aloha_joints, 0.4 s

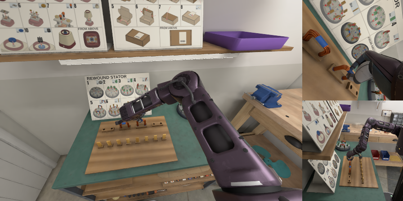R joints 104 2 -129 90 64 -70 93, 546 0 929, -1 -34 -94, 100 -2 0, 2, tips 13 28 104, 14 48 105, 5 37 60, -8 34 54, -18 33 48. Torso joints 686. Base. Head -7 39. Camera 137 -12 1418, 77 -10 -64, -13 -99 0
[1.812, 0.035, -2.256, 1.571, 1.119, -1.224, 1.629, 0.02, 0.013, 0.028, 0.104, 0.014, 0.048, 0.105, 0.005, 0.037, 0.060, -0.008, 0.034, 0.054, -0.018, 0.033, 0.048, 0.686, 0.000, 0.000, 0.000, -0.127, 0.687]

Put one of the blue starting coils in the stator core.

[1.936, 0.105, -2.220, 1.627, 1.205, -1.233, 1.538, 0.00, 0.014, 0.036, 0.102, 0.015, 0.041, 0.103, 0.005, 0.037, 0.057, -0.008, 0.034, 0.051, -0.017, 0.033, 0.046, 0.684, 0.000, 0.000, 0.000, -0.125, 0.689]
